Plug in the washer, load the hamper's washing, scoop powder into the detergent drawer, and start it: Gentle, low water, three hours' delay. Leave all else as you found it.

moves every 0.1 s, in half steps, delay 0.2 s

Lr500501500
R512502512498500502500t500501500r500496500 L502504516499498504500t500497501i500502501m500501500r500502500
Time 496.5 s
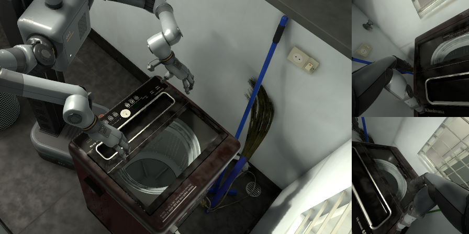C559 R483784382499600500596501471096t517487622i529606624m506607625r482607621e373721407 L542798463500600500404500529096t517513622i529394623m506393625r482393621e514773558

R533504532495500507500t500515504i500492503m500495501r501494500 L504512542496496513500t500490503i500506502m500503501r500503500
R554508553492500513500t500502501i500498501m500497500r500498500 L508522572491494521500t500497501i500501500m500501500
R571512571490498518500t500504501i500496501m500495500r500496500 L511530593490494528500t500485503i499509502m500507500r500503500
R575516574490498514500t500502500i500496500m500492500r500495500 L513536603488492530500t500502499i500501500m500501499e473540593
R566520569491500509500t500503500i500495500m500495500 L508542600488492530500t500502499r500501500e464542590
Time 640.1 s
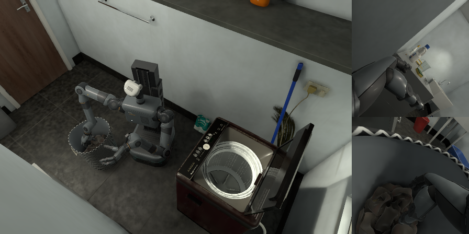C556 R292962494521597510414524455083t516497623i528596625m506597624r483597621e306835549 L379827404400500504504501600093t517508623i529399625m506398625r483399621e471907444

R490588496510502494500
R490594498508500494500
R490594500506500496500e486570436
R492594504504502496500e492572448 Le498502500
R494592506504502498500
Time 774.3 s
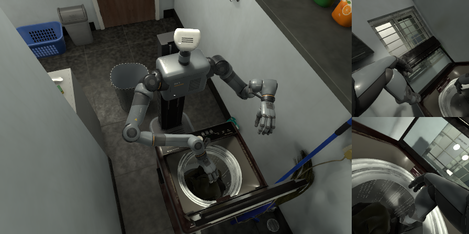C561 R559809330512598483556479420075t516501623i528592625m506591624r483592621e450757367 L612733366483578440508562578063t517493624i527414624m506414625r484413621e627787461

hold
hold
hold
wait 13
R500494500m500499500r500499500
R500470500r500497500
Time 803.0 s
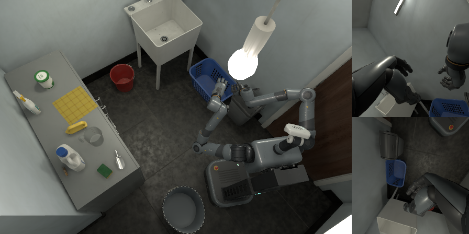C567 R638871481484521597503598480023t517527623i525566625m506566625r486567621e721803424 L599838452527578556478562424063t517493624i527414624m506414625r484413621e567892362

B532501514
B536501516
B541501519
B545501522
R496502501 L496502501 B549501525
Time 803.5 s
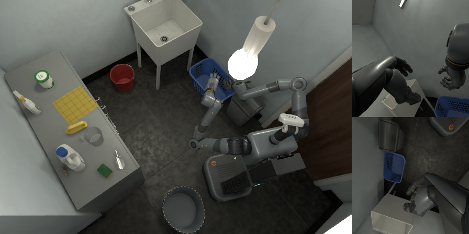C567 R623871495477521595505598480023t517527623i525566625m506566625r486567621e710803445 L586838464522578558484562423063t517493624i527414624m506414625r484413621e561892371

B553501528
R498500501 B557501531
B560501534
B563501537
B565502540
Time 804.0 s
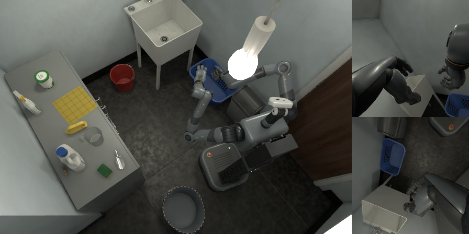C567 R596871516465521591507598481023t517527623i525566625m506566625r486567621e689803477 L563838480515578560494562422063t517493624i527414624m506414625r484413621e550892385

L498500501 B568502542
B570502543
R497500499 B571502544
B572503546
B573503547
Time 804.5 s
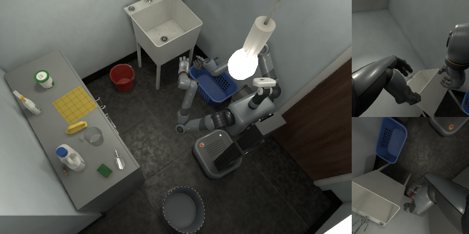C567 R558871537451521585510598482023t517527623i525566625m506566625r486567621e656803513 L532838497506578562506562421063t517493624i527414624m506414625r484413621e534892400

B574503546
B574503545
B574503546
B573503546
B571503545
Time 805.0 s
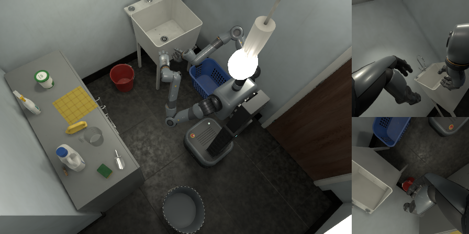C567 R514871553437521575513598484023t517527623i525566625m506566625r486567621e615803546 L495838508495578562520562424063t517493624i527414624m506414625r484413621e514892414

B570503544
B568503542
B566503540
B563503539
B560502537
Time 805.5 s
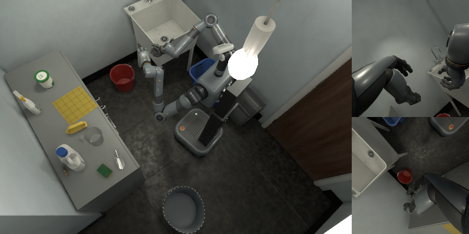C567 R471871559426521564516598486023t517527623i525566625m506566625r486567621e571803569 L459838512485578560532562428063t517493624i527414624m506414625r484413621e494892422

B557502534
B554502532
B550502531
B546502527
B542501524
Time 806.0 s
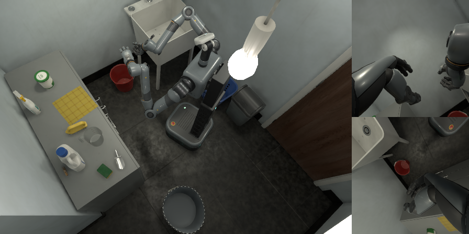C567 R432871560418521553518598489023t517527623i525566625m506566625r486567621e534803583 L428839512476578557542562433063t517493624i527414624m506414625r484413621e476892427

B537501521
R503498501 B532501518
R505498502 L504498501 B527501516
R504498501 B522501511
B517500508
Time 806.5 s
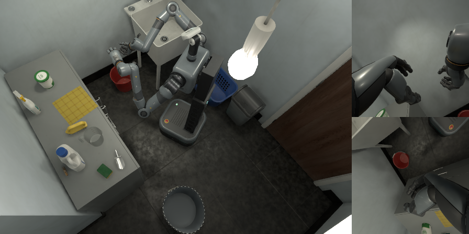C567 R413871558414521546518598490023t517527623i525566625m506566625r486567621e509803589 L412839509472578555547561437063t517493624i527414624m506414625r484413621e465892429

B512500505
B506500504
hold
hold
hold
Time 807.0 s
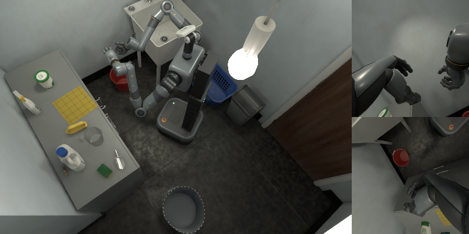C567 R407871558413521545519598490023t517527623i525566625m506566625r486567621e503803591 L407839510471578555548561437063t517493624i527414624m506414625r484413621e461892430

hold
hold
hold
hold
hold
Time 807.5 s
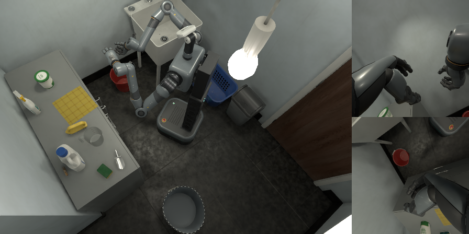C567 R407871558413521545519598490023t517527623i525566625m506566625r486567621e503803591 L407838509471578555548562438063t517493624i527414624m506414625r484413621e461892429

B502500501
B508500505
B516500511
B526500518
B535501523
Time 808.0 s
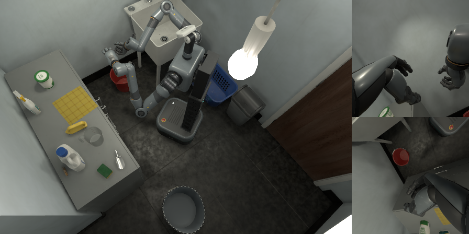C567 R404870556412520543518598491023t517527623i525566625m506566625r486567621e498803591 L405838507469578554549562439063t517493624i527414624m506414625r484413621e460892429

R494504500 L494504500 B543501528
B550501533
B556502537
B561502544
B565503546
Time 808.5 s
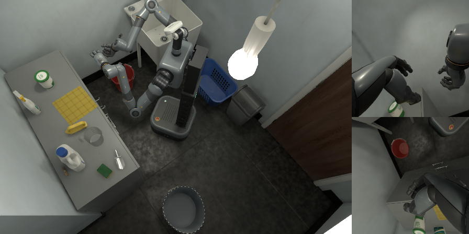C567 R376871548408521532519598493023t517527623i525566625m506566625r486567621e465803594 L382838500464578550556562445063t517493624i527414624m506414625r484413621e446892428

R497500497 L497500497 B568503548
B569503549
B568503548
B567503547
B564503546
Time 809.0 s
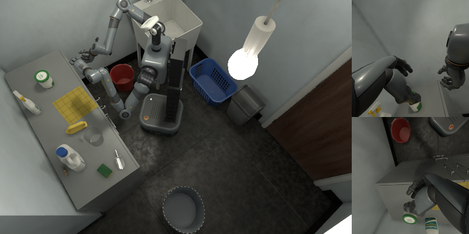C567 R332871526403521514521598497023t517527623i525566625m506566625r486567621e416803590 L347838480455578542566562457063t517493624i527414624m506414625r484413621e427892424

B560502543
R502500499 B555502539
B549502534
L504498501 B542501530
B533501523
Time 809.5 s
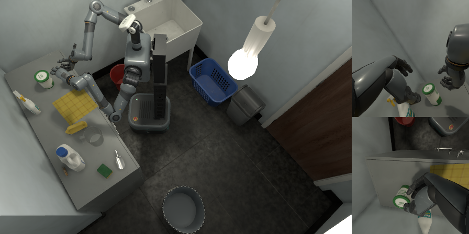C567 R304871506402521500521598500023t517527623i525566625m506566625r486567621e374803579 L326839463449578536571561466063t517493624i527414624m506414625r484413621e411892417

L505498502 B524501517
R506496504 B515501511
hold
hold
hold
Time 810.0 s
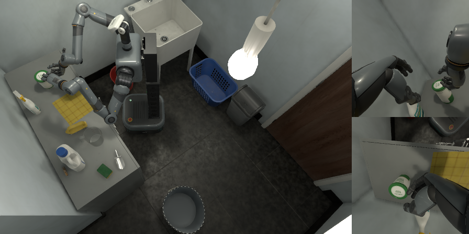C567 R293871498402521495521598501023t517527623i525566625m506566625r486567621e359803574 L317839455447578533573561470063t517493624i527414624m506414625r484413621e405892414

L503498501
hold
hold
hold
hold
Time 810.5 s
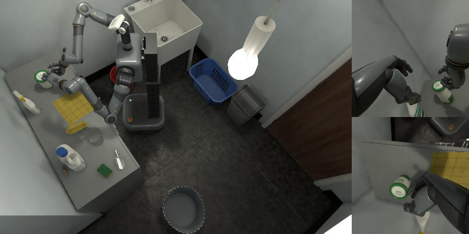C567 R294871498402521495521598501023t517527623i525566625m506566625r486567621e360803574 L318838455447578533573562470063t517493624i527414624m506414625r484413621e405892414

hold
L500500500
hold
R493504498490502497500
R489506498481504494500
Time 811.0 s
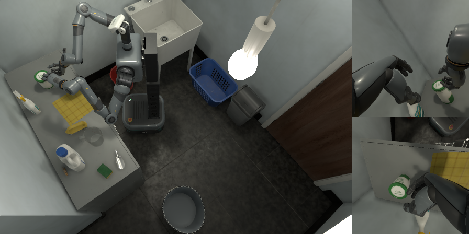C567 R294871497402521495521598501023t517527623i525566625m506566625r486567621e359803574 L318838455447578533573562470063t517493624i527414624m506414625r484413621e405892414

R484510497474506492500
R479514495469508490500
R476514494464510490500
R476512494465510491500
R476512494465510491500
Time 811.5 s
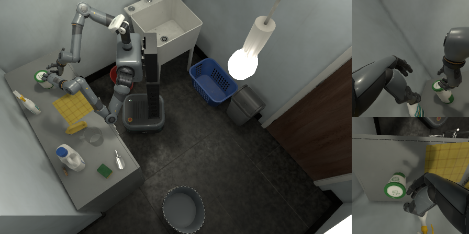C567 R289874496404527495527593475023t517527623i525566625m506566625r486567621e357808580 L318838455447578533573562470063t517493624i527414624m506414625r484413621e405892414

R477512496465508491500
R477510496465510491500
R478510497465510491500
R478512497464510490500e495530521
R478510497466510489500e496528518
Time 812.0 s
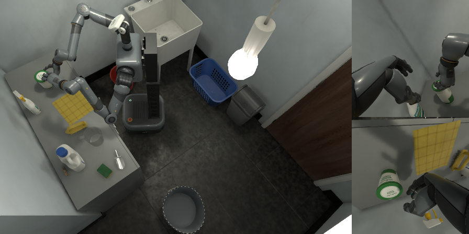C567 R283878495406533495530577444023t517527623i525566625m506566625r486567621e355817586 L318838455447578533573562470063t517493624i527414624m506414625r484413621e405892414

R480510497466510489500e496532518
R482508496466512489500
R484508497466512489500
R484506497466512489500
R487506498468512488500
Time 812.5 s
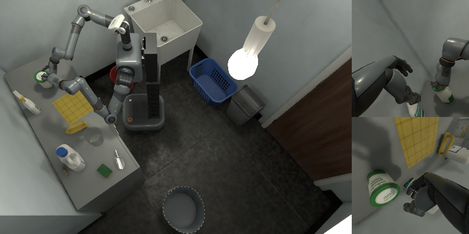C567 R278880494409541494529552420023t517527623i525566625m506566625r486567621e354826591 L318838455447578533573562470063t517493624i527414624m506414625r484413621e405892414

R489504498468514488500
R489504498467514486500
R489502500469514486500
R492500501469516486500
R492498501471516485500
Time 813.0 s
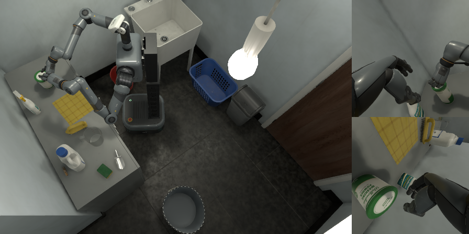C567 R275882493414550492523523405023t517527623i525566625m506566625r486567621e354837595 L318838455447578533573562470063t517493624i527414624m506414625r484413621e405892414

R492498503471516485500
R492496503471516485500
R491496505470518483500
R490494508472518482500
R491494510474518482500
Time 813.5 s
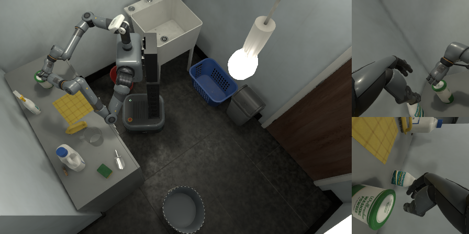C567 R273882494421560490508494401023t517527623i525566625m506566625r486567621e355848597 L318838455447578533573562470063t517493624i527414624m506414625r484413621e405892414

R491492512474518482500
R490492514474518482500
R489494517474520482500
R489494517474520480500
R489496517474518480500
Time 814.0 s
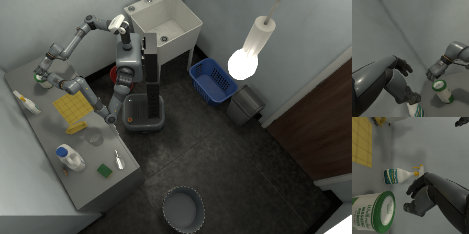C567 R270880497430571487487470405023t517527623i525566625m506566625r486567621e357856599 L318838455447578533573562470063t517493624i527414624m506414625r484413621e405892414

R490496519475516479500
R490496519477518478500
R490494519477518477500
R492498518475516477500t500499500i500501500m500502500r500501500
R492498520475516477500
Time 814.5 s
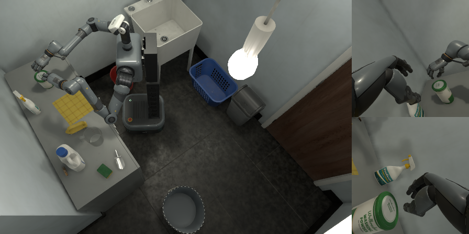C567 R268880502443580480464455418023t517527623i525566625m506566625r486567621e359862600 L318838455447578533573562470063t517493624i527414624m506414625r484413621e405892414

R492500520477516477500t500497500i500503500m500503500r500502500
R492500518477514477500t500497500i500503500m500503500r500503500
R493502517476514475500
R493504517478514474500t500496500i500504500m500504500r500505500e505502507
R493506517478514474500t500498500i500502500m500502500r500502500
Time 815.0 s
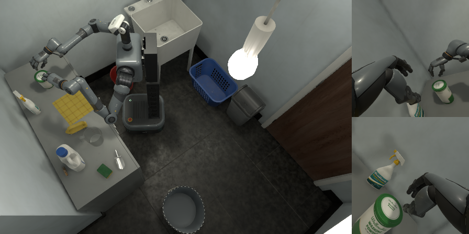C567 R266880506459585468443448436030t517524624i526570625m506570625r485570621e361866601 L318838455447578533573562470063t517493624i527414624m506414625r484413621e405892414

R494506519476512475500t500494500i501505500m500505500r500505500
R494508519476512475500t500498500i500502500m500502500r500501500 L499502503t500502500i500498500m500498500r500498500
R494510519476512475500t500494500i501506500m500506500r499506500 L481510513498498494500
R494514519475510473500t500498500i500502500m500502500r500502500 L462522524497498491500t500502500i500497500m500497500r500497500
R493518522475510473500t500493500i501506500m500506500r499507500 L443534536493498486500t500503500i500497500m500497500r500497500
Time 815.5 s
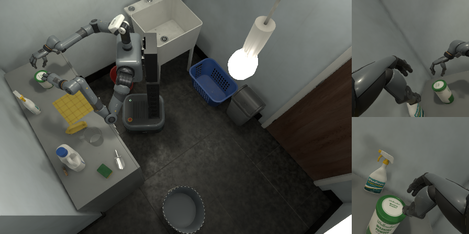C567 R265882510475585453424453455040t516519624i526575625m506575625r485575621e362868602 L317839456448579532574560471066t517494624i527412624m506412625r484412621e404891414

R491518522476510475500t500498500i500501500m500501500r500501500 L431544544492496484500
R493520522474510475500t500493500i501506500m500506500r499506500 L426546548491494482500t500504500i500497500m500496500r500496500
R496522523474510475500t500498500i500502500m500502500r500501500 L427546550491494482500m500497500r500498500
R496526523474510475500t500494500i501507500m500507500r499506500 L429546551491494482500t500505500i500496500m500496500r500496500
R496528523473510478500t500498500i500502500m500502500r500502500 L429548551491494482500t500503500r500498500
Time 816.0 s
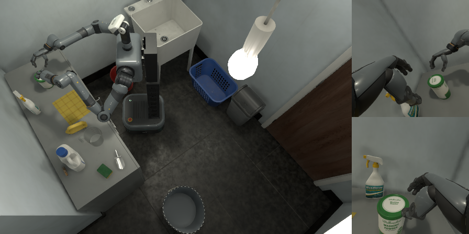C567 R264887516489576436410464473054t516511624i527582625m506582625r484582621e365871604 L299851468460589525584546470074t517499624i528408625m506407625r483407621e392885417

R495530521473510478500t500493500i501506500m500506500r499507500 L429548551489494483500t500504500i500495500m500496500r500495500
R495532521473510478500t500498500i500502500m500502500r500502500 L430548553490492484500i500497500r500497500
R498536518471510479500t501493500i501507500m500507500r499507500 L431548555490492484500t500504500i500496500m500495500r500495500
R498538518469512479500t501497500i500502500m500503500r500502500 L431548555489492483500m500497500r500497500
R499542515469512479500t500493500i501507500m500507500r499507500 L431548555489492483500t500504499i500496500m500495500r500496500
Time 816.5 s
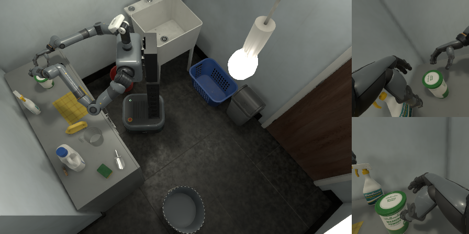C567 R263895520496558419403479490066t516506624i527588625m506588625r484588621e368877604 L281864481475596514592528472086t517505624i528402625m506402625r483402621e377878428

R500544513470512481500t500497500i500503500m500503500r500503500 L433548556490492484500m500497500
R503546509471512485500t500493500i501507500m500507500r499508500 L437548555490492484500t500504499i500496500m500496500r500496500
R505544507474512486500t500497500i500503500m500503500r500503500 L442546551491492486500t500502500i500499500m500499500r500498500
R508540504476510487500t500493500i501507500m500507500r499507500 L454538542493492488500t500504499i500497499m500496500r500495500
R507534502480508490500 L465528534495494491500m500496500
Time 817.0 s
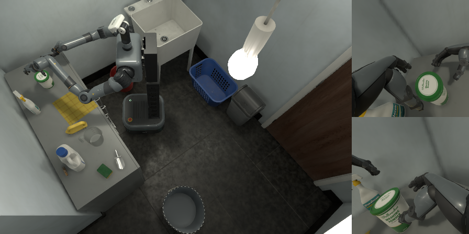C567 R264906523494534406400495505083t517497624i528597625m506597625r483597621e374886602 L264877495490599504597510477096t516510623i529397624m506397625r482397621e364867446

R504520501 L482514519
hold
R501500497500500500500
L501500497
L500500500500500500500
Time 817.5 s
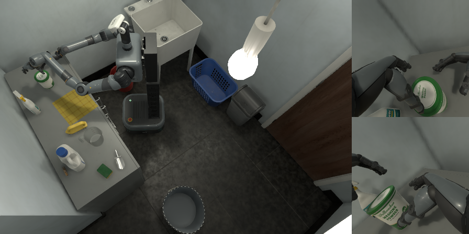C567 R265910523492526404400500509093t517492623i529602625m506601625r483602621e376890600 L259881500494600501598506479096t516513622i529396624m506393625r482393621e361863453

hold
R501498502
R501498502
hold
hold
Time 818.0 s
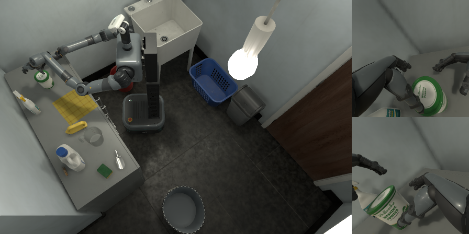C567 R265910523492526404400500508093t517492623i529602625m506601625r483602621e376890601 L259881500494600501598506479096t516513622i529396624m506393625r482393621e361863453

hold
Rt500496499i501505498m500502499
R500500500t500487495i502514493m500510496r499506498
Rt500478489i502521488m500517492r498516493
Rt500477485i503524484m500524486r498520489
Rt500483487i502516487m500516489r498519488
Ri501509492m500512491r499511492
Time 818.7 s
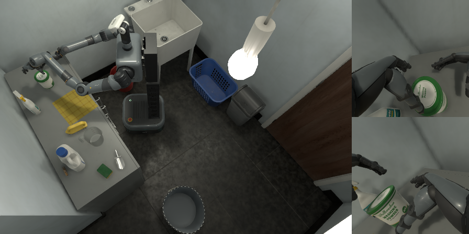C567 R264910523492526404400500508096t516471613i531621615m506619617r481616615e376890600 L259881500494600501598506479096t516513622i529396624m506393625r482393621e361863453

Ri500503496r499509493
hold
hold
Lt501503499i501494498m500498499
Lt500511495i502486493m500492495r500496498
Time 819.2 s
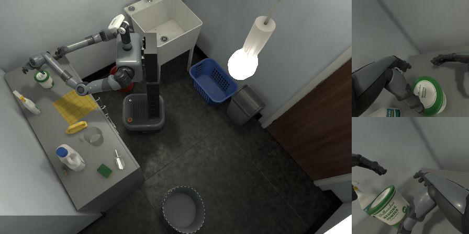C567 R264910523492526404400500508096t516463606i532629606m506631608r480631604e376890600 L259881500494600501598506479096t516513622i529396624m506393625r482393621e361863453

Lt500519489i502482489m500486490r499487492
Lt500519488i502481485m500485489r498484489
Lt500514490m500484488r498485489
Lt500507494
Lm500494495r499493493
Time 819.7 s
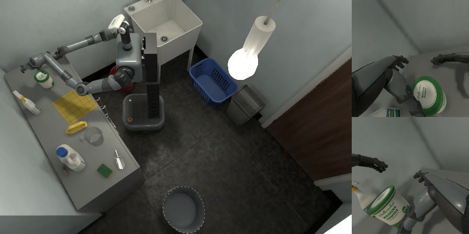C567 R264910523492526404400500508096t516463606i532630606m506631608r479631604e376890600 L259881500494600501598506479096t517534609i531373609m506375612r480377611e361863453

hold
hold
R499508479t500503502i500498503m500497503r500497503 L516506498r500500501
R499516456t500504503i500498502m500498501r501494506e485498476 L528516496t500496503i500503502m500502501r500503503
R496520437t500515509i500491505m500494502r501494505e481498466 L522532496t500499501i500502502m500502502r500502502
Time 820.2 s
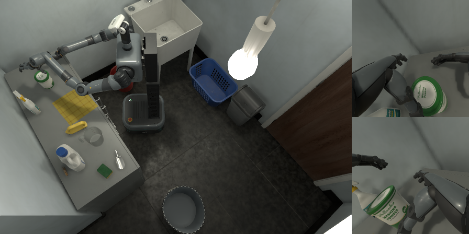C567 R264911522492526404400500509096t516463606i532629607m506630608r480630604e375890600 L260881500494600501598506479096t516536607i532370607m506369607r480370604e362864453

R495516434t500504503i499496504m500496504 L509544497t500497503i500502502m500501501r500504504
R495518438t500503504i500497503m500497504r501494504 L502550499t500487508i500508505m500504502
R493516445t500501503i500498502m500497503 L501548502t500497501i500504503m500504504
R496514453i499495504m500495504 L501540502t500494503i500502501m500501501
R498510458t500507504i500496502m500497501 L500532500t500486507i500506503m500503501r500501500
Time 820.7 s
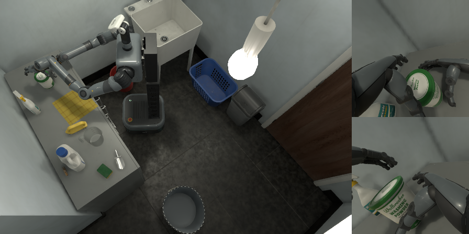C567 R263915506492526404400500508096t516472614i531623612m506624613r481621612e371890589 L263892499494600501598506479096t517527613i531377612m506373611r480375609e365872450

R497508469t500519508i500489505m500494502r500499501 L500524500t501500500i500499500m500501500
R499504479t500499499i500499501m500498501 L502518499t500507496m500501502
R498502490t500496498i500501500m500500501r500499501 L500510500t500511493
Rt500494498i500501500m500500501 Lt500505496m500500501
Rt500494497i500501500m500500501
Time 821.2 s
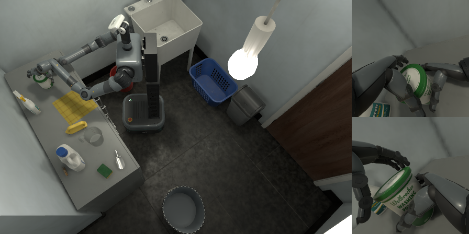C567 R263917498492526404400500508096t517480618i530617616m506619616r481619613e369890583 L263898499495600501598506479096t517530612i531376612m506375613r480376609e366874450

R501500502r500501500
Rt500498499i500500501m500498502r500497502
Rt500504501i499496503m500495503r501495504
Ri499494503m500495503r501494504
Ri499494504m500495503r501494503
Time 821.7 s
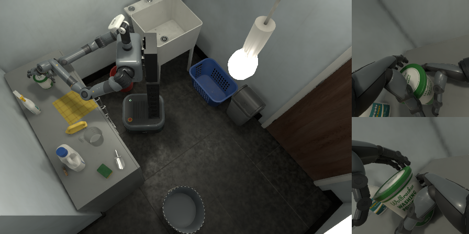C567 R263917498492526404400500509096t517476617i530617617m506617619r481617616e369890583 L263898499494600501598506479096t517531610i531376612m506375613r480376609e366874450

Rt500503502i499495503m500496503r501493503
Rt500503502i499495503m500496503r501494503
Rt500502501i499495503m500495503
Rt500499499i500499500m500494502r500496501
Rt500503501m500494501r500496500
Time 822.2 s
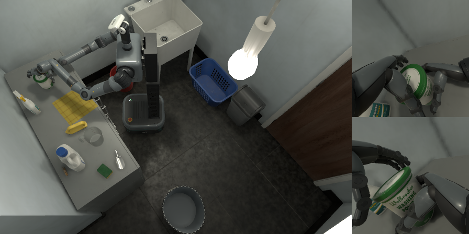C567 R262917498492526404400500509096t517481619i529609622m506610623r482607621e369890583 L263898499494600501598506479096t517531610i531376612m506375613r480376609e366874450

Rt500505503i500502499m500495500r500495500
Rm500495500r500495500
Rt500505502m500494500r501495500
Rt500501500m500494500r500495500
Rt500502500i500499500m500499500r500499500
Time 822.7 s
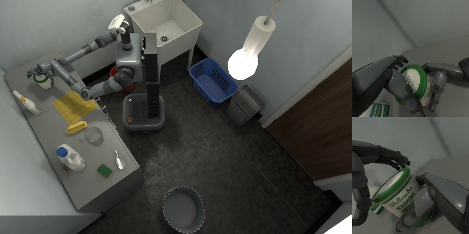C567 R263917498492526404400500509096t517486621i529610622m506601624r483600621e369890583 L263898499494600501598506479096t517531610i531376612m506375613r480376609e366874450

Rt500514504i499491503m500496501r500501500
Rt500530505i499484504m500493501
Rt501538504i499480505m500488501
Ri499482504m500485500r500499500
Rt501537501i498476505m500478498r501493501
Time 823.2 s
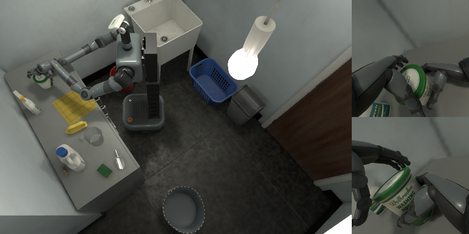C567 R263917498492526404400500509091t517495624i529604623m506601625r483600621e369890583 L263898499494600501598506479096t517531610i531376612m506375613r480376609e366874450

Ri498475505r501493500
Ri498476505m500479499r500494501
Rt502538501i498477504m500481499
hold
Rt503540502i498477504m500485499r500498500
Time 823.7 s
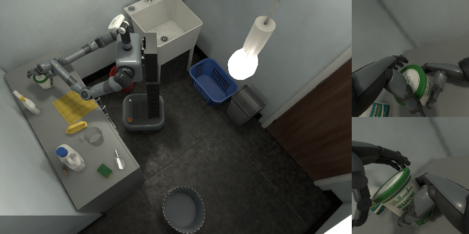C567 R262917498492526404400500509090t516493623i529603624m506596625r483594621e369890583 L263898499494600501598506479096t517531610i531376612m506375613r480376609e366874450

hold
R501504497
Ri499479504m500488499
hold
R500502500 L500500500
L498500501499500498500t500498504i499504504m500505504r500504504
Rt504542503i499480504r499499500 L497500499499500496500t500496505i500502501m500501500
L497498497t500490506i500507503m500504501
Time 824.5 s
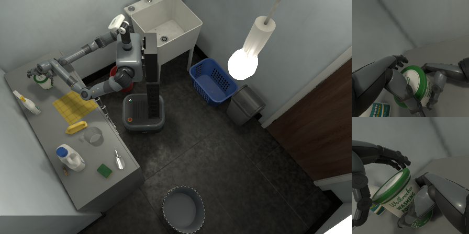C567 R263917498492526404400500508090t516491623i529601625m506594625r483593621e369890583 L263898499495600501598506479096t517531610i531376612m506375613r480376609e366874451

L497498499501500497500t500499501i500502501m500502501
Lt500496502i500503502m500502501
Lt499487506i500509504m500504502
Lt499483507i500511505m500505502r500505503
Lt500481507i500511504m500506502
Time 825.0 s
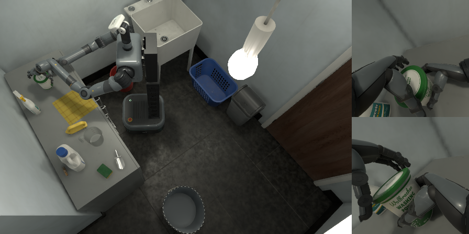C567 R263917498492526404400499508090t516492623i529602625m506596625r483594621e369890583 L263898499497600501598503479096t517524617i530382616m506380615r481379613e365873451

Rt504540502i499478504m500485499r499497500 Lt500487505i500505502m500503501
Ri499477504r499497500 Lt500487504i500505502m500503501r500503502
Rt503539502i499478504m500484499r499497500 Lt501481504i499514506m500510506r500504502
Ri499478504r499497500 Lt501477503i499515506r501509505
Ri499479504r499497500 L497504499t501476503i499517506m500510505
